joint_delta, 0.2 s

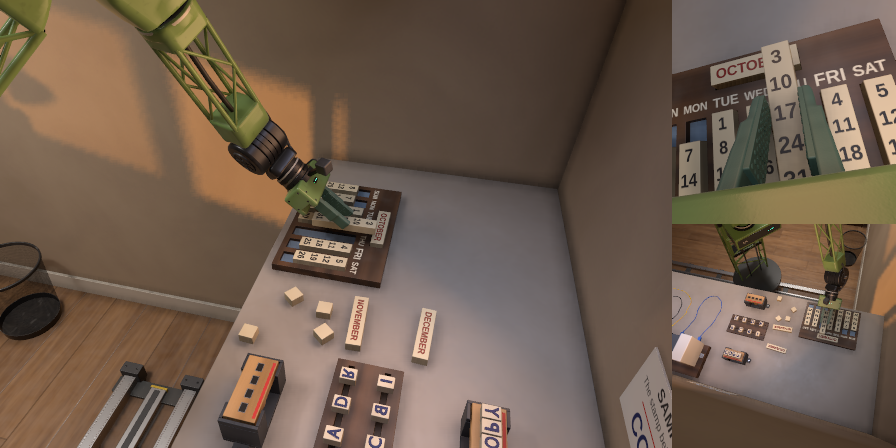R joints -10 48 106 -97 40 -35, 960 -4 62, 51 -56 -65, -74 -67 0, 25. Torso joints 604. Base. Camera 490 -624 702, 44 63 -64, 82 -57 0

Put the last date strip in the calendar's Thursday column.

R480498529495512535489 B500500500
